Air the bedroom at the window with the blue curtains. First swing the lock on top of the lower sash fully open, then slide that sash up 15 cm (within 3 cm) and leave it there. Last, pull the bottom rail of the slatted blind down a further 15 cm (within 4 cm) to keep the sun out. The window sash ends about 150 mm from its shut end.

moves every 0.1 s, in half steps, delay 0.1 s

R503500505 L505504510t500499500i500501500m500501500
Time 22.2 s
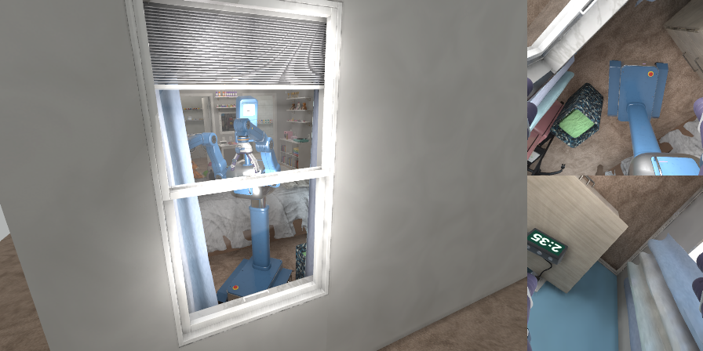C515 R367613618500600500592500460126t500425646i512574647m488574647e402548698 L470577572500600500408500540126t500575645i512426647m488426647e501553644

R502496504 L505500507496502499500t500488500i500512500m500512500
L503500500491508495500i500512500m500512500
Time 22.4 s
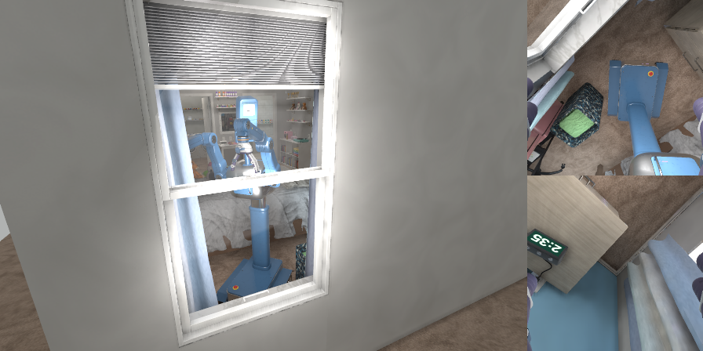C515 R367612618500600500592500460126t500425646i512574647m488574647e402548698 L470577572501600499409501541125t500572646i512429647m488429647e501553644

L504498493486512488500t500489500i500511500m500511500
L503496484482516484500t500493499i500511499m500511499
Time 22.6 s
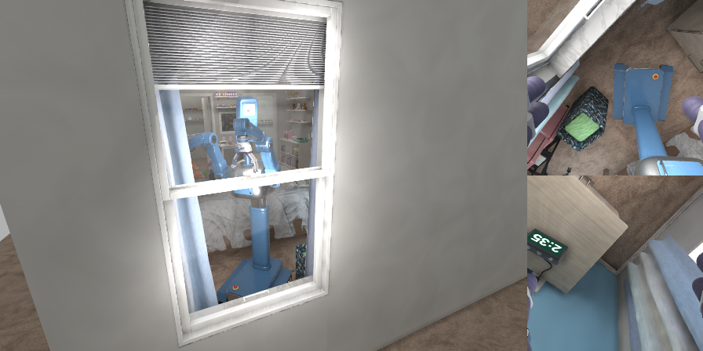C515 R367612618500600500592500460126t500425646i512574647m488574647e402548698 L470576570504600495411506544108t500563646i512438647m488438647e500554644

L504496480479520485500t500494500i500511500m500511500
L503494479477522483500t500494500i500511500m500511500
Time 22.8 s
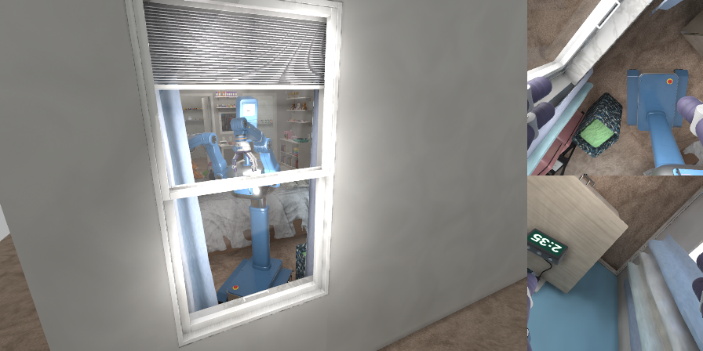C515 R367612618500600500592500460126t500425646i512574647m488574647e402548698 L470575567510599487415515550097t500559646i512445647m488445647e498554644

L505492478476520482500t500494500i500512500m500512500
L505492475477520481500t500493500i500512500m500512500
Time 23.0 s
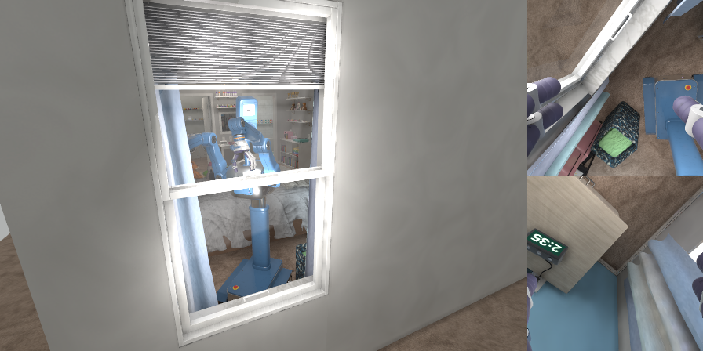C515 R367612618500600500592500460126t500425646i512574647m488574647e402548698 L470574563515596478420525555087t500556646i512451647m488451647e496554645

L504492477477522481500t500492500i500512500m500512500
L504492474479522482500t500491500i500512500m500512500
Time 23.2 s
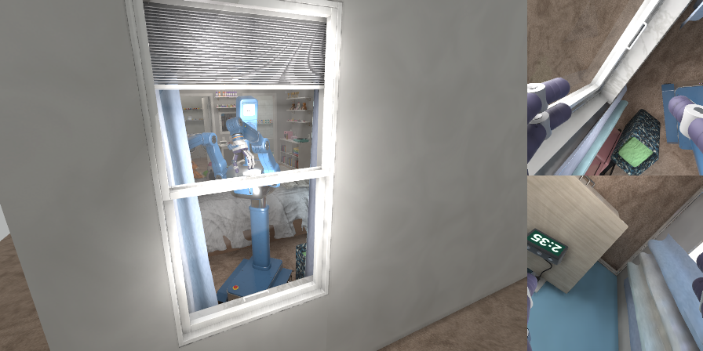C515 R367612618500600500592500460126t500425646i512574647m488574647e402548698 L470572559520593469427536559075t500551646i512459647m488459647e494554646

L502490473479520482500t500491500i500505500m500505500
L502490470477522481500t500491500i500505500m500505500
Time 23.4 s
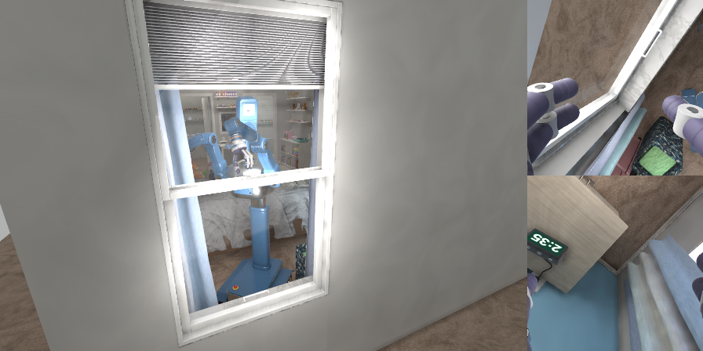C515 R367612618500600500592500460126t500425646i512574647m488574647e402548698 L470571554524589460435545561064t500546646i512464647m488464647e493555646

L503492469478522479500t500491500
L503490469480522480500t500500499i500501500m500501500
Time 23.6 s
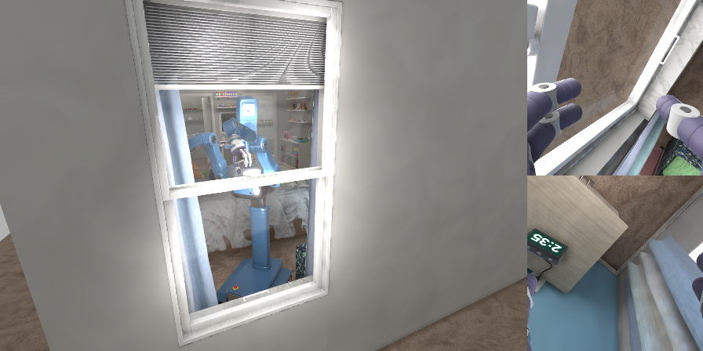C515 R367612618500600500592500460126t500425646i512574647m488574647e402548698 L470569550527583451444555562058t500541646i512466647m488466647e492555647

L503492466480522480500t500491499i500509499m500509499
L505492463480522480500t500495500i500501500m500501500
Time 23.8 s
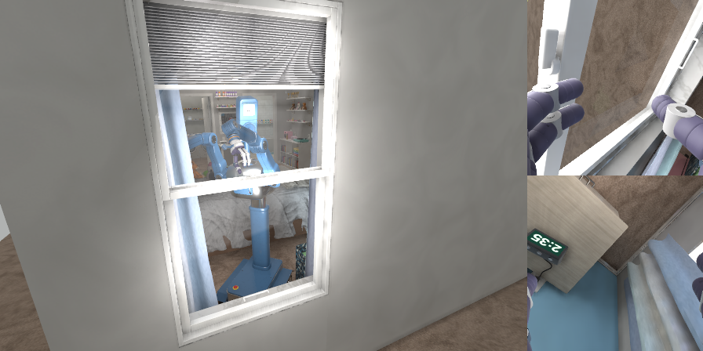C515 R367612618500600500592500460126t500425646i512574647m488574647e402548698 L470567543529576442456565562050t500537645i512469646m488469646e492555647

L505494460480520480500
L505498460480520483500
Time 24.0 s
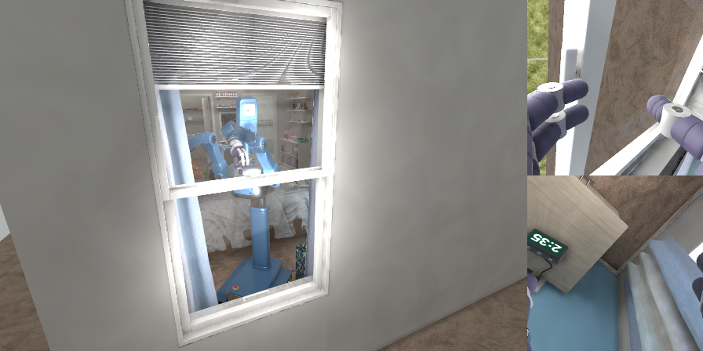C515 R367612618500600500592500460126t500425646i512574647m488574647e402548698 L470567538530569434466572560049t500534645i512468647m488468647e492555647

L506502465485518484500
L506502474489514488500
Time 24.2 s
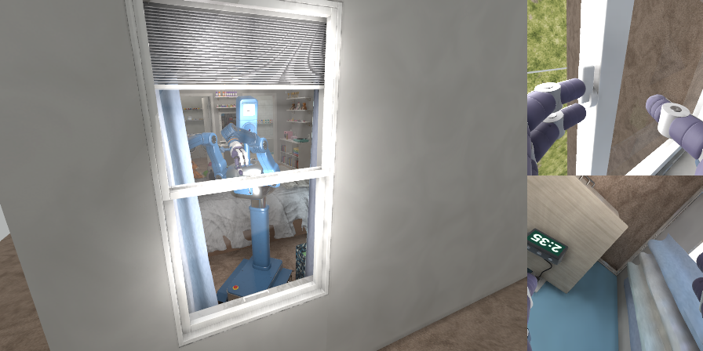C515 R367612618500600500592500460126t500425646i512574647m488574647e402548698 L471566533529564429474577559050t500534646i512468647m488468647e492554647

L506504487492508494500
L506502500
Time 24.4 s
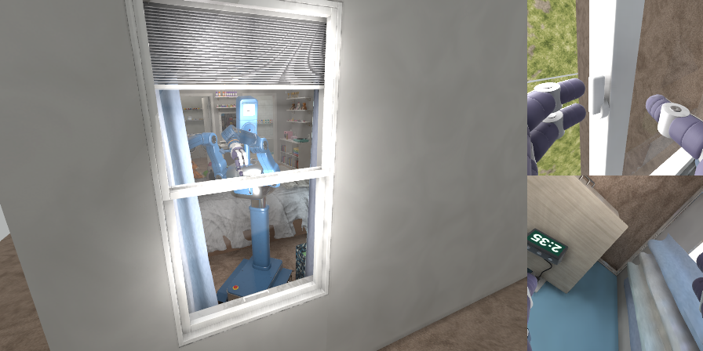C515 R367612618500600500592500460126t500425646i512574647m488574647e402548698 L471567531529562427477578558050t500534646i512468647m488468647e493555647

hold
hold
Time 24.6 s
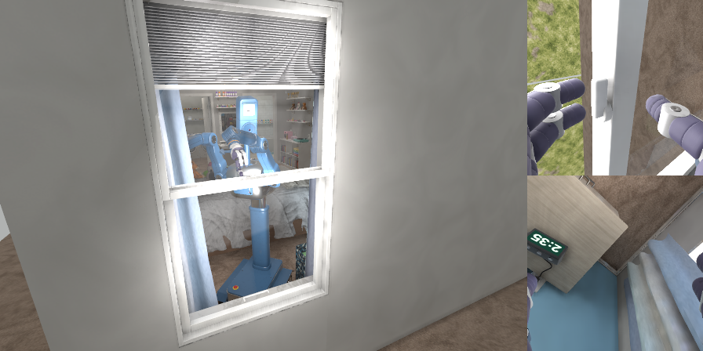C515 R367612618500600500592500460126t500425646i512574647m488574647e402548698 L471567531529562427477578558050t500534646i512468647m488468647e493555647

hold
L504502508
hold
L505500510
hold
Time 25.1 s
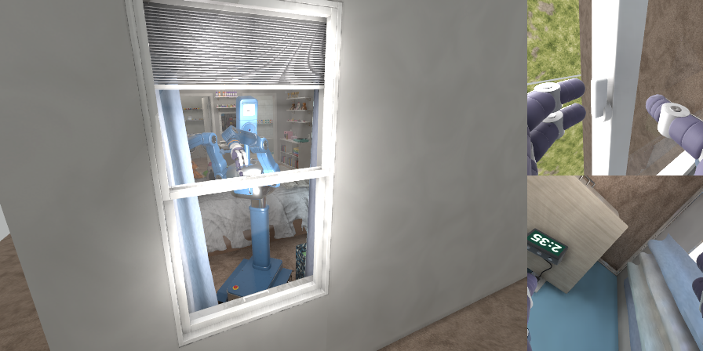C515 R367612618500600500592500460126t500425646i512574647m488574647e402548698 L471567531529562427476578558050t500534646i512468647m488468647e493554647

hold
hold
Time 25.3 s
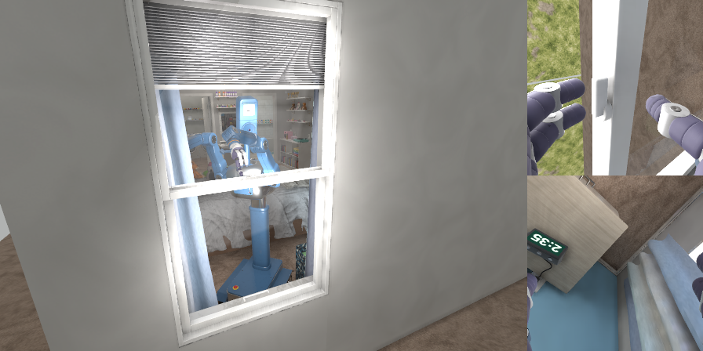C515 R367612618500600500592500460126t500425646i512574647m488574647e402548698 L471566531529562427477578558050t500534646i512468647m488468647e493554647

L505504504498502499500
L506506490497504497500
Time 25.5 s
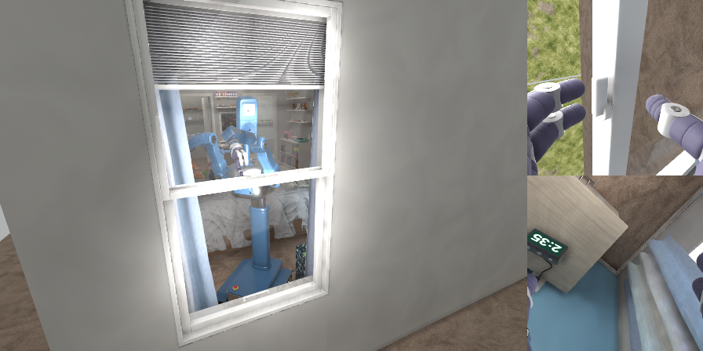C515 R367612618500600500592500460126t500425646i512574647m488574647e402548698 L471567531529562427478579557050t500534646i512468647m488468647e493554647

L506508474496506499500
L506514468496508499500
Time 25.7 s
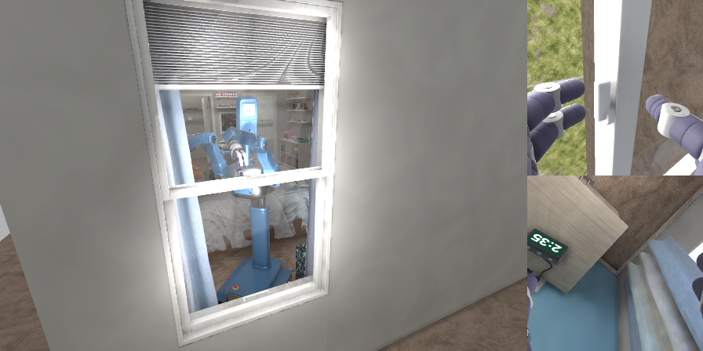C515 R367612618500600500592500460126t500425646i512574647m488574647e402548698 L471567528528561426479579557050t500534646i512468647m488468647e493556644

L508522472496508499500
L506526484
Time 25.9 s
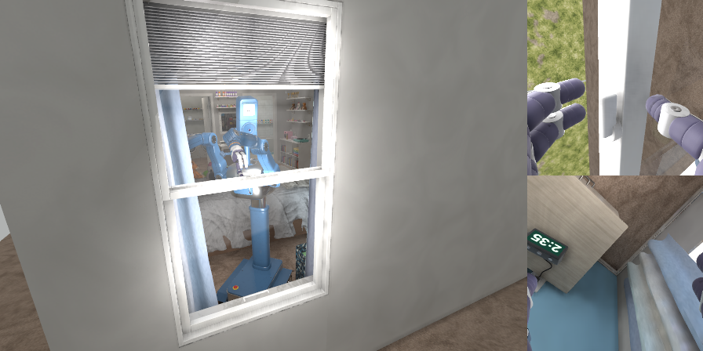C515 R367612618500600500592500460126t500425646i512574647m488574647e402548698 L472570523525560424481580556050t500534646i512468647m488468647e494557642

L504528498
L504528508
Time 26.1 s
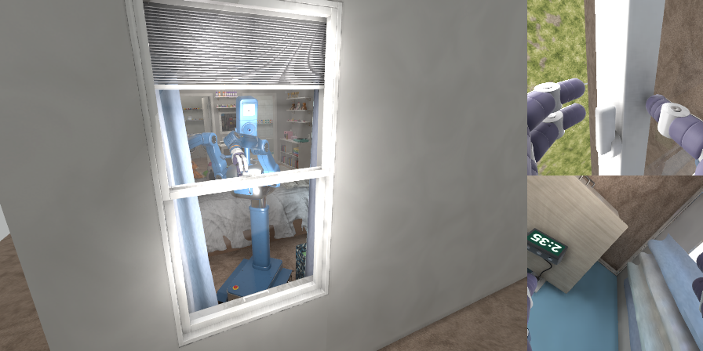C515 R367612618500600500592500460126t500425646i512574647m488574647e402548698 L472572522525559424481580556050t500534646i512468647m488468647e494557642

L501526514
L496516520
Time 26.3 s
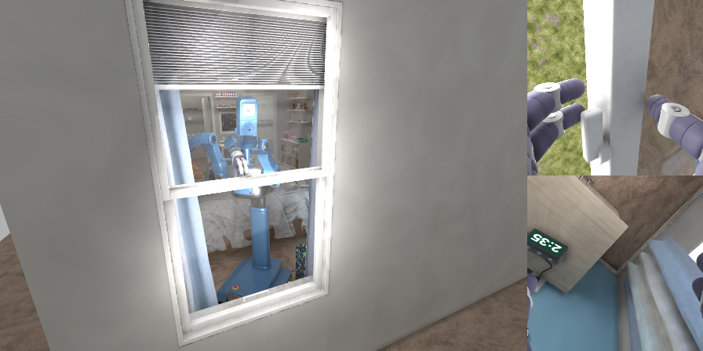C515 R367612618500600500592500460126t500425646i512574647m488574647e402548698 L471576523525559424481581556050t500534646i512468647m488468647e494556644

L494506526
L493504533
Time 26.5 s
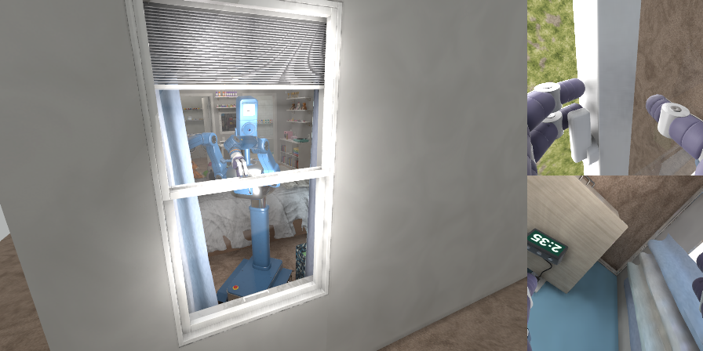C515 R367612618500600501592500460126t500425646i512574647m488574647e402548698 L471577524525559424481580556053t500534646i512467647m488461648e494555646

L493500542
L498496548m500510499
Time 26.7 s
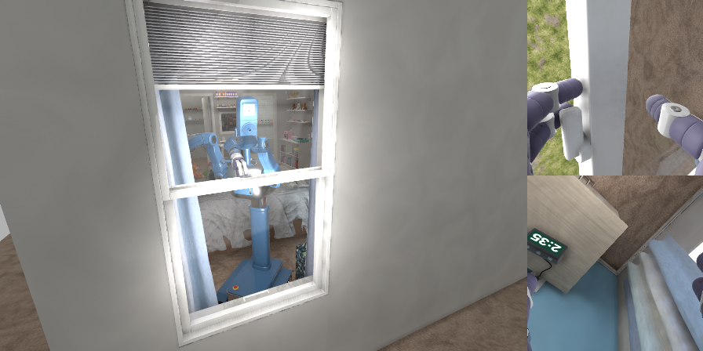C515 R368613617500600501592500460126t500425646i512574647m488574647e402548698 L470578525525560424481580557058t500534646i512463647m488455648e494553648

L503492555m500516498
L510492556i500506499m500519497
